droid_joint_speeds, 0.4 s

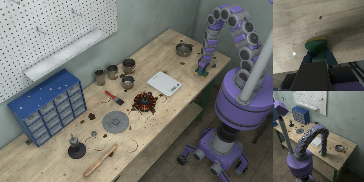R joints 12 17 1 33 25 -1 -44, 400 -78 925, 1 0 -100, 9 -100 0, 46. Torso joints 252. Base. Camera -310 1262 2323, 49 -44 -75, -67 -74 1

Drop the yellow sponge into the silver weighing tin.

[-0.32, -0.01, 0.06, 0.04, 0.10, -0.05, 0.13, 0.55, 0.000, 0.000, 0.000, 0.000]
